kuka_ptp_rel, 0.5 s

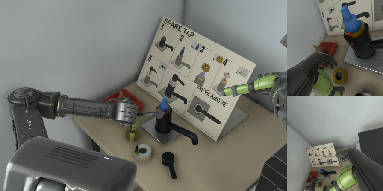R joints 104 13 -40 82 -98 91 -86, 456 64 492, -17 82 -55, 97 5 -22, 96, tips 15 -12 123, 21 106 124, 4 106 125, -13 107 122, -28 104 102. L joints 45 82 -52 123 44 -93 99, 395 447 32, 0 1 -100, -50 -87 -1, 61, tips 15 -9 125, 24 -85 126, 6 -84 125, -10 -40 66, -22 -39 60. Torso joints 323. Base. Camera -17 -296 983, 39 62 -68, 84 -54 -1

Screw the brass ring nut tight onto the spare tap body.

L: PTP_REL {A1 -1.37, A2 -0.35, A3 -0.94, A4 -0.51, A5 -1.38, A6 1.40, A7 1.05}
L: GRIP(49.5)
L: SET_thumb({thumb_x 0.0, thumb_y -6.1, thumb_z 0.0})
L: SET_index({index_x 0.0, index_y 7.0, index_z 0.0})
L: SET_middle({middle_x 0.5, middle_y 8.3, middle_z 0.2})
